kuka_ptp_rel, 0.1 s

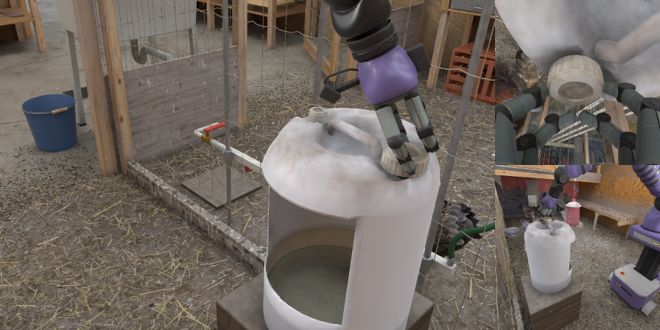R joints 20 49 -7 72 -17 35 -47, 686 -343 765, 28 -40 -87, 81 58 -1, 54, tips 17 -37 147, 18 34 146, -18 9 141, -18 -9 141. Torso joints 355. Camera 124 -612 1057, 59 65 -49, 74 -67 0

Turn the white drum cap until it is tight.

PTP_REL {A1 -0.73, A2 0.36, A3 -0.91, A4 -0.60, A5 0.22, A6 0.93, A7 2.03}
GRIP(39.3)
SET_index({index_x 0.0, index_y 1.0, index_z 0.0})
